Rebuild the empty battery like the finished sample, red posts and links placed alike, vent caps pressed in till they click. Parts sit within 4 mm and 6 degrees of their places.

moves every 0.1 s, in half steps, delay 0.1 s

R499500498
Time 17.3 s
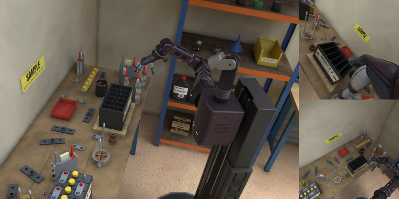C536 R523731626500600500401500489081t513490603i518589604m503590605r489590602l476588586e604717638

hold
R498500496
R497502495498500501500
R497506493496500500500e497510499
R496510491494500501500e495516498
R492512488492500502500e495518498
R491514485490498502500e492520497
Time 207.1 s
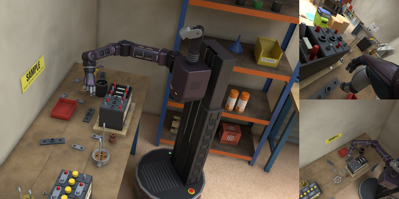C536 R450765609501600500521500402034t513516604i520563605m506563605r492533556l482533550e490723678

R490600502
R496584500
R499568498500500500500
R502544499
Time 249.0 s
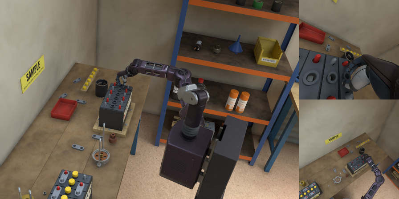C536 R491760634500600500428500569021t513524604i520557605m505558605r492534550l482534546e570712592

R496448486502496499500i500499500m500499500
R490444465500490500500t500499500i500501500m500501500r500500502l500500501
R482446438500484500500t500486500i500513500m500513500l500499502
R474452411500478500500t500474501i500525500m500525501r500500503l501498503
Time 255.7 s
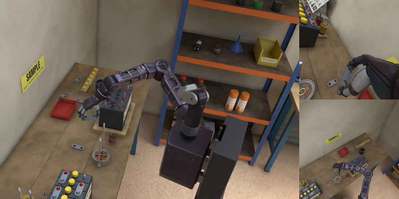C536 R459746538500600500405500468057t513505605i521573606m505575605r492536547l482535543e540694577

hold
B500497502
B499492505
B499486509
B498479513
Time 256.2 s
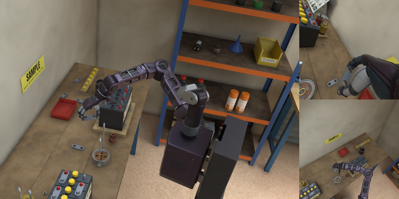C536 R459746538500600500405500467057t513505605i521573606m505575605r492536547l482535543e540695578

B498473517
B498468521
B498463524
B497457528
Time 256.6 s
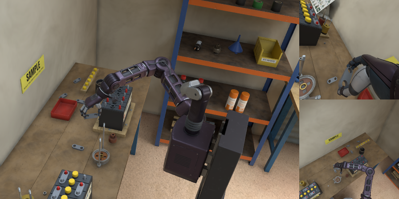C536 R461746542500600500407500463057t513505605i521573606m505575605r492536547l482535543e540695586

B497452531
B497447534
B497444536
B496441539
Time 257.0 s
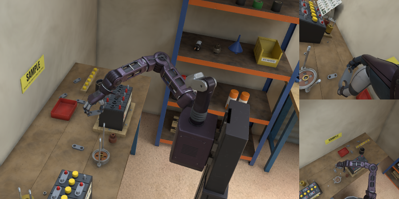C536 R464746549500600500411500455057t513505605i521573606m505575605r492536547l482535543e538695599

B496437541
B497434543
B497432544
B497429546
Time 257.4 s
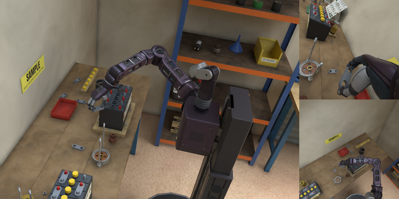C536 R467746558500600500416500445057t513505605i521573606m505575605r492536547l482535543e535695617

B496429546
Ri496485498 B496428546
B496428546
B497429546
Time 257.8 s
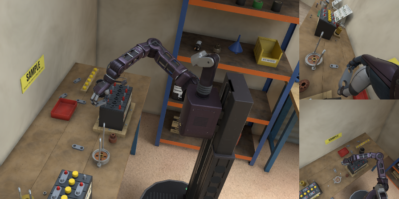C536 R469746570500600500424500435057t513505605i521573606m505575605r492536547l482535543e528695637

B497429546
B497432544
B497433544
B497435542
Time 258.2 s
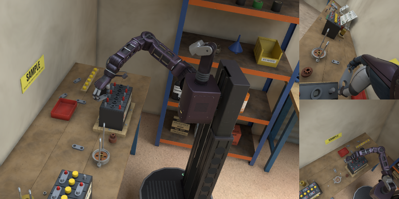C536 R469746581500600500433500425057t513504605i520573605m505575605r492536547l482535543e519695655

B496438540
B496442537
B497445536
B497450533
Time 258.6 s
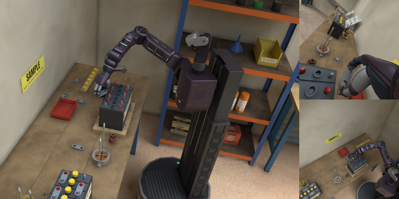C536 R468746591500600500442500418057t513504605i520573605m505575605r492536547l482535543e509694670

B497455529
B497460526
B498465523
B498471519
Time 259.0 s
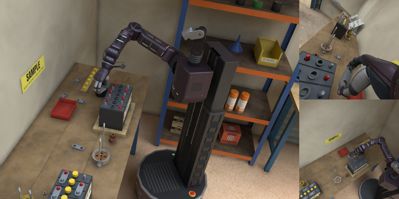C536 R466746599500600500450500414057t513504605i520573605m505575605r492536547l482535543e501694681

B498476515
B499482511
B499488508
hold
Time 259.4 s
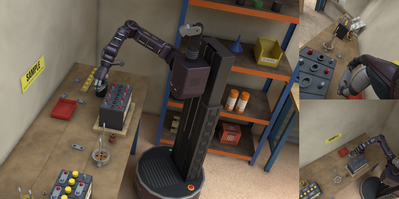C536 R465746602500600500454500411057t513504605i520573605m505575605r492536547l482535543e496694686

hold
hold
hold
hold
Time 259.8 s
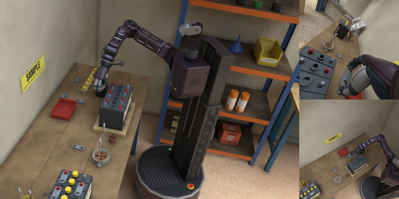C536 R465746602500600500454500411057t513504605i520573605m505575605r492536547l482535543e495694687

hold
hold
hold
R517502479500486500500
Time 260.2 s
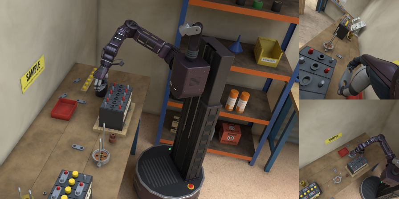C536 R465746603500600500454500411057t513504605i520573605m505575605r492536547l482535543e495695687

R530508461500474500500
R538512449500466500500
R539516451500466500500
R531518459500468500500
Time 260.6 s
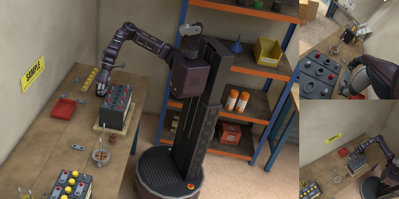C536 R470748596500600500470500405057t513504605i520573605m505575605r492536547l482535543e493697683

R525520468500474500500
R514518482500484500500
R508514494
R504508498
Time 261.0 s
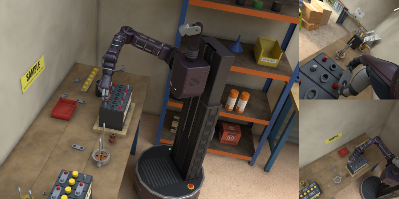C536 R474752591500600500485500401057t513504605i520573605m505575605r492536547l482535543e491701678

R502504499
hold
hold
hold
R508508498499500503500e503492501
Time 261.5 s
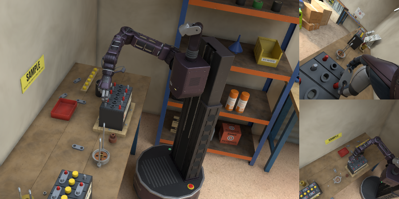C536 R474753591500600500485500401057t513504605i520573605m505575605r492536547l482535543e491702678

R510516498499498503500e500498500
R510522498
R506522499
R503524501
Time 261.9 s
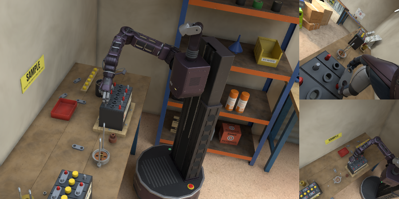C536 R475756590499600500486500401057t513504605i520573605m505575605r492536547l482535543e491702678

R502524499
R502522499
R504518498
hold
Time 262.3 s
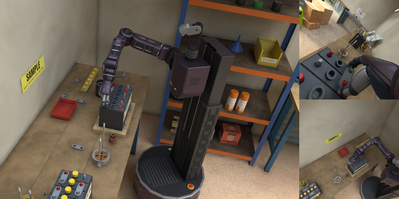C536 R475761591499600500486500401057t513504605i520573605m505575605r492536547l482535543e490704678

R504502498
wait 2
Rt500516499i499492500m501491499
Rt499500500i500500501m500499500
Rt500498500i500502500m500502500
Rt500496500i500504500m500504500
R502500499t501491499i499510499m500510500r500500501l500500501
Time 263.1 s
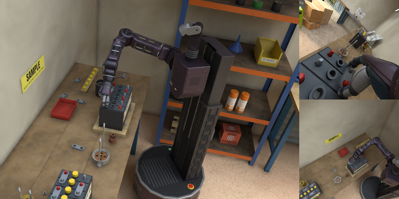C536 R475762590499600500486499401061t512502605i520574606m504576605r492536547l482535543e490705678

Ri500511499m501511500r500499503l501497503
Rt500495500i500506500m501510500r500498506l500499504
R502498499m501500500r500499504l500499505
R502488499l500500504
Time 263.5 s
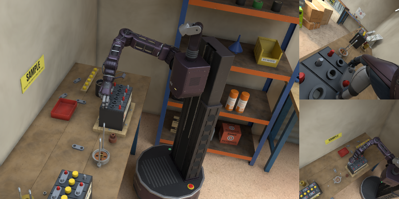C536 R475762591499600500486499401080t513494604i520585605m505587605r492535549l482533545e490705678

R502476499t500501500i500499500m500496500r500500502l501499503
R504462498t500501500
R502456499501502502500t500499500i500502500m500501500
R485462511501512502500i500502500r500500502l500500501
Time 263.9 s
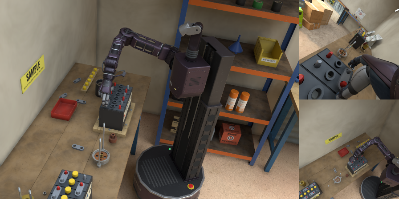C536 R475758591499600500486500401077t513495604i520584605m505584605r492534553l482533549e490703678

R462476527500528500500e510476517
R445488539500538500500
R440494546500542500500r500500501
R444500546500542500500
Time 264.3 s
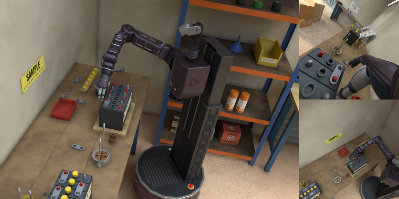C536 R468753595499600500471499404080t512493604i520586605m505585605r492534555l482533550e492699681

R445502548500542500500
R446504550500542500500
R447504551501542502500e508488518
R448508553501542502500
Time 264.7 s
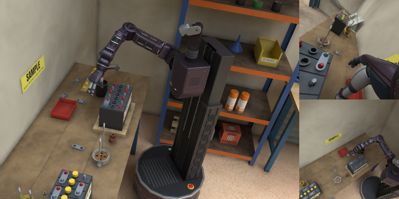C536 R457753604500600500445500416080t512493604i520586605m505585605r492534555l482533550e493698686

R452510553501542502500
R454514557502544499500
R456514556500542500500
R457518555500542500500
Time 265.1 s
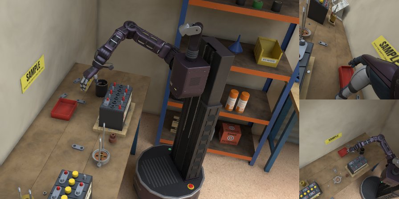C536 R447755615499600500423500436080t512493604i520586605m505585605r492534555l482533550e495697689

R460524556500542500500
R465530556503542501500e498522514
R466536556501542502500e495528513
R471544551501542502500
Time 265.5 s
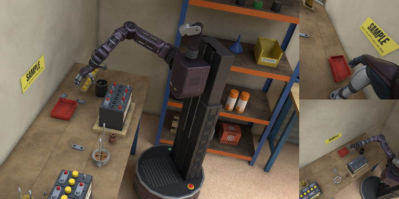C536 R439760627500600500409500460080t512493604i520586605m505585605r492534555l482533550e495700692

R475552545500542500500
R481560535500542500500e489540494
R485566529500542500500e487546491
R490570520501542502500
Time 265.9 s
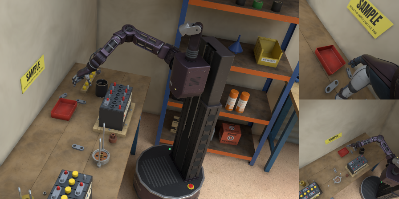C536 R433770636500600500401500487080t512493604i520586605m505586605r492534555l482533550e493706693

R493570514501542502500
R499568507501540502500
R500560504500534500500
R503544501500522500500
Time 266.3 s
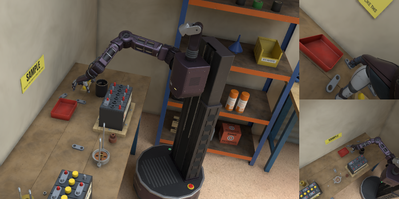C536 R431784639500600500401500515080t512493604i520586605m505586605r492534555l482533550e490714688

R502526499
R502510499
R502504499
hold
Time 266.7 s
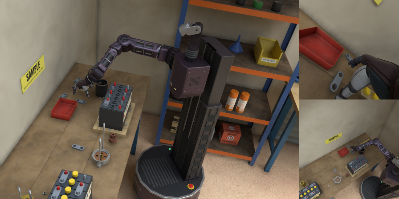C536 R431790640500600500403500525080t512493604i520586605m505586605r492534555l482533550e489718685

R504500498
hold
hold
R502498499
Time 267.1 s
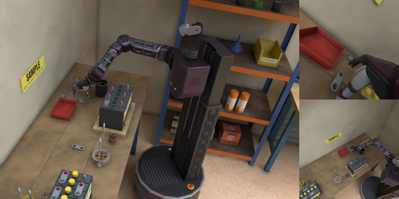C536 R431791640500600500403500525080t512493604i520586605m505586605r492534555l482533550e489719685

R501504497
R500520496
R500536496
R501546497e495526485
R502546499e499520487
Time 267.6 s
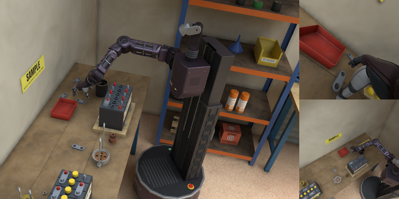C536 R431794639500600500403500525080t512493604i520586605m505586605r492534555l482533550e489721684

R502540499
R502528499
hold
R502502499
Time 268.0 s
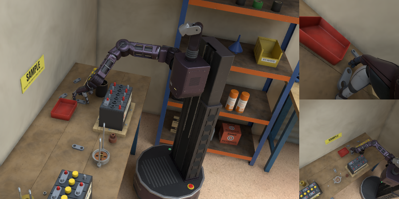C536 R431803639500600500403500525080t512493604i520586605m505586605r492534555l482533550e488725681

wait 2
Rt500510500i500491500m500490500
Rt500512500i500488500m500488500
Rt500511500i500489500m500488500
Rt500509499i500490499m500488500
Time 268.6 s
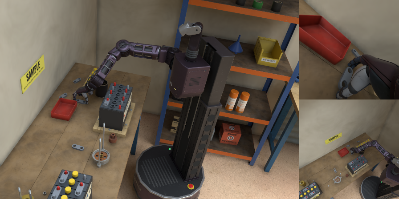C536 R431803639500600500403500525065t513501605i520578606m505578605r492534555l482533550e488725681

Rt500503500i499500500m500498500
Rt501516500i499495500m500493499r500500498l500500498
Rt502529498i499491500m500489498
Rt502532496i499487500m500486498r500500497l501500498
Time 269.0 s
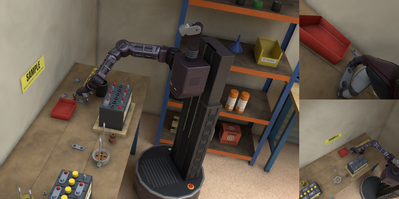C536 R431803639500600500403500525060t513502604i520574605m505575605r492534555l482533550e488725681

R502496499t501532495i499484499m500483497l501501498
R502488499m500482497r500500498
R502472499500496500500r500500498l500500498
R504450498500486500500r500500498l500500498
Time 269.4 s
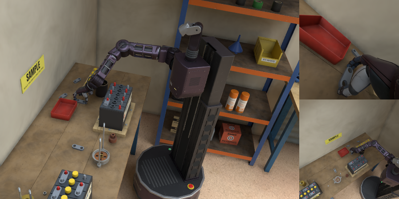C536 R431803639500600500403500525057t513505605i521573605m505576605r492534552l483533547e488725681

R507430497500474500500
R511416495500466500500r499500498l500500498
R515408491500462500500e515446542
R520406486500460500500e519442540
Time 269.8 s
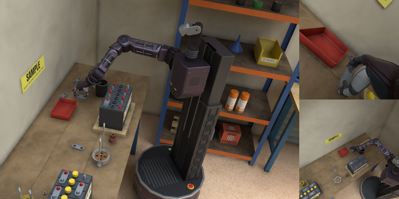C536 R431791639500600500401500510057t513505605i521573605m504576605r492534550l482533545e490718688

R528408480500460500500r500501498l500501499
R537412476500460500500
R545416472500460500500
R552422469500460500500
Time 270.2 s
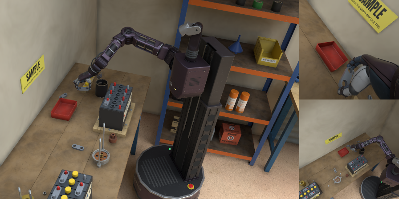C536 R436773635499600500401500484057t513505605i521573605m504576605r492534548l482534544e493708695

R558430464500460500500
R565436459499458498500i497485499m501482497r500501499l500501499e515466513
R567442455499460498500
R569446454500460500500
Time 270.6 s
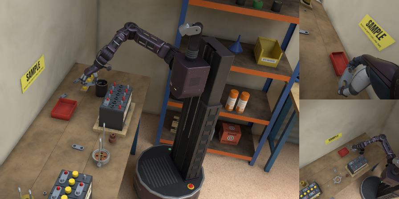C536 R447760629499600500410499457057t513505605i521573605m504576605r492535547l482535543e497702699

R573452453500460500500
R575458452502460499500
R576462451501460497500
R577466448499458498500e503480488
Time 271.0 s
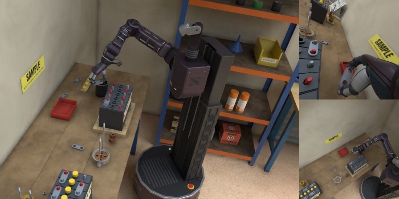C536 R460750620499600500424499435057t513505605i520573605m504576605r492535547l482535543e498697699

R577470448499458498500
R582474448500460500500
R582478448500460500500
R581484447500460500500
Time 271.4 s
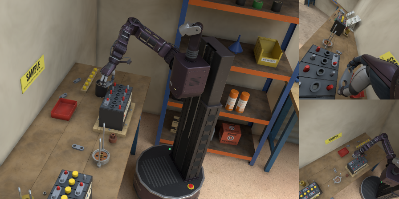C536 R475744610500600500445500416057t513505605i520573605m504576605r492535547l482535543e498694696

R579496447499460498500
R575516452499462498500e487500464
R561534460499464498500e487508467
R539544475500470500500
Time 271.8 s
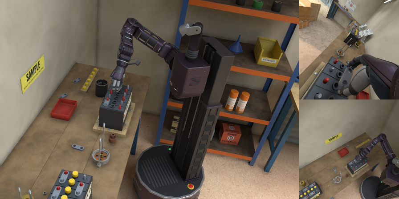C536 R490744601500600500469500405057t513505605i520573605m504576605r492535547l482535543e497692690

R519542489500478500500
R507530497
R504516498
R504506498
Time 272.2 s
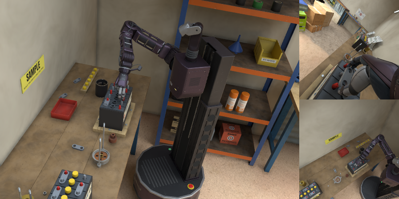C536 R495752598500600500484500401057t513505605i520573605m504576605r492535547l482535543e494696686

R502504499
hold
hold
hold
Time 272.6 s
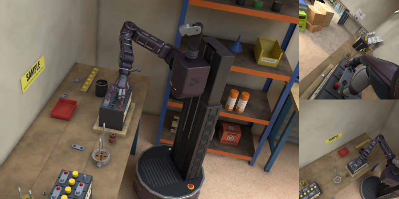C536 R495753598500600500484500401057t513505605i520573605m504576605r492535547l482535543e494697686

hold
R506508499500496500500
R508516498500494500500
R508522498
R505522497
